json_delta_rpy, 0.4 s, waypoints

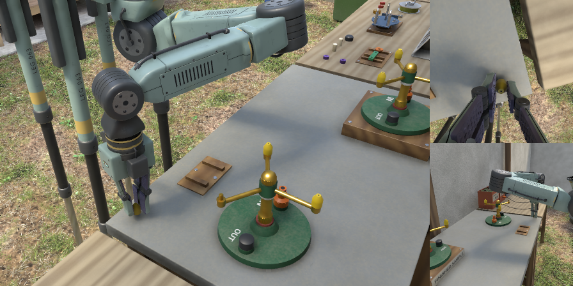R 486 -283 37, 0 0 -100, -20 -98 0, 16. Base. Camera 993 -635 612, -53 62 -58, 76 65 0

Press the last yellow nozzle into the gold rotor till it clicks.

{"arm": {"position": {"x": 95.2, "y": 25.6, "z": 110.7}, "rotation": {"roll": 0.1, "pitch": -0.3, "yaw": -9.0}, "grip": 0.00}, "base": {"forward": 0.0, "left": -0.1, "turn_left": 0.0}}
